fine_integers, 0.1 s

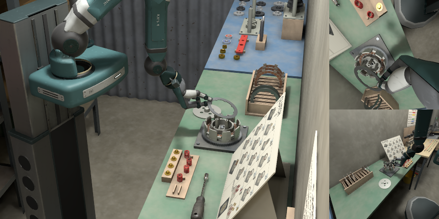R 385 313 135, 76 62 -19, -23 -1 -97, 0, tips 16 40 124, 17 52 125, 7 44 63. Base. Camera 1182 -1097 1041, -50 71 -50, 83 56 -2
38523,31280,13507,-15603,8770,-5361,0,1582,3968,12377,1656,5167,12530,662,4448,6300,0,0,0

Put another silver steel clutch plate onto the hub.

39077,29993,12928,-15543,8512,-5687,0,1714,5112,11974,1841,3976,12059,663,4453,6295,0,1,-3
